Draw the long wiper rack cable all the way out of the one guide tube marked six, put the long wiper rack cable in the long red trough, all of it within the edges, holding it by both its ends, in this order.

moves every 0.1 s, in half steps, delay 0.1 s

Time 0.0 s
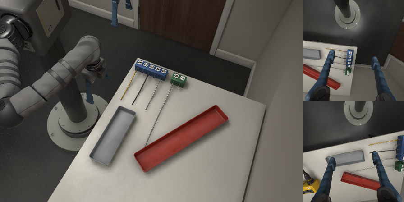C559 R452739407500600500545500589124e392689350 L473718498500600500545500589124e478669580

hold
R504502499500502500500 L503502497500498500500
R512504498502506499493 L508506493500494500492
R525508493504514499500 L518516483500488500500
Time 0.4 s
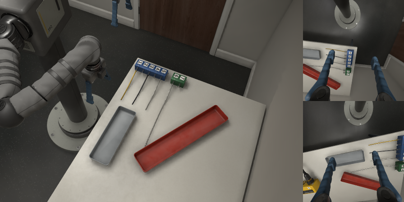C559 R452739407500600500546500589124e392689350 L473718498500600500544500590119e478669580

R541512490506524498486 L529524475497482499493
R554518485506532498500 L541532465497474499500
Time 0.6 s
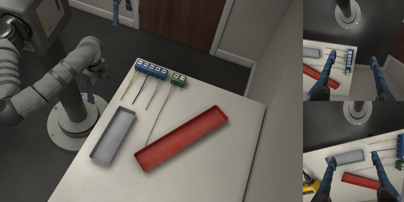C559 R454740406500600501550499587112e393690351 L474719497500600500541500591111e479670578

R566524483508540499493 L550538455496468499492
R574526481509542497500 L554544449496464499500
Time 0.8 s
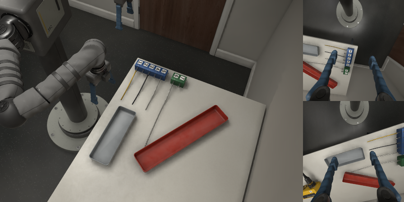C559 R459742405501600503558497581105e395691351 L478722494500600499534501594104e481672576

R578528480509544497493 L556546449495464498493
R579526479509546497500 L556546449497464497500
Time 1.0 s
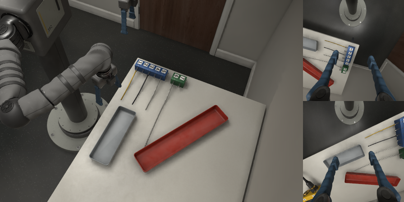C559 R464743404501600505566495575103e397693352 L482725490500600498526502597101e481673574

R579526479509546497493 L559544450497464497492
R579526479509546497500 L558544448495464498500
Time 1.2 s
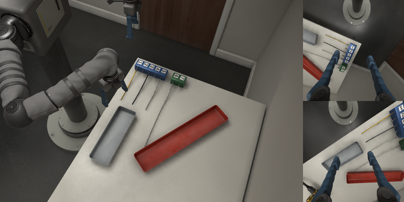C559 R472746402503600509577492563091e401696354 L488730485501600497513502599089e483677568

R578526480509546495493 L556546449495462498493
R578526480509546495500 L556546449494462496500e512542456
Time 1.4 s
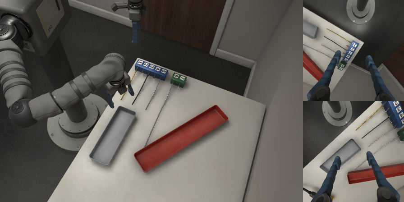C559 R479748400505599511585490552084e404698355 L493734481501600497502503600081e485680565

R579526479509546495493 L558546448494462496492
R579526479509546497500 L558546448494464496500
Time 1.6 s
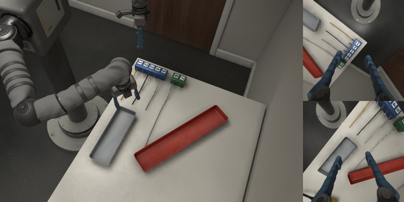C559 R486751398507599513591488539077e406700357 L498738476503600496490505599074e486683560

R580526481509546497493 L559546450495464498493
R580526481509546497500 L557546451497464497500
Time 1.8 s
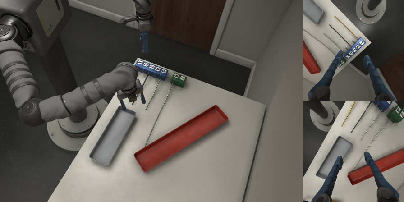C559 R493753397510598515596487526070e410702359 L503742472504600495480506598066e486686556

R579526479509546495493 L557544451497462497492
R579526479509546495500 L556544449495462498500
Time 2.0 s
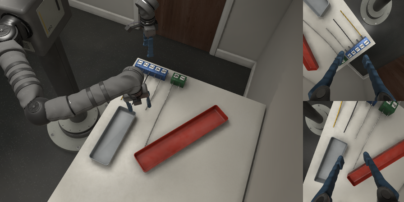C559 R499755395512598516598486512063e413704361 L508745468505600495469507595059e487689551

R579526479509546495493e538530531 L558544448495464498493
R579526479509546495500e540530535 L558546448495464498500
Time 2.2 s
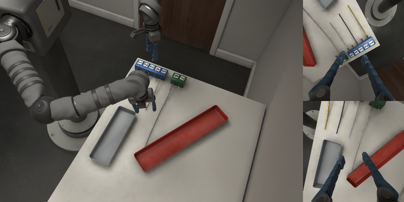C559 R506757393515597517599485498056e417706364 L513749463506600494458508591051e486691546

R579526479509546495493 L558546448496464495492
R579526477509546495500 L558546448496462495500
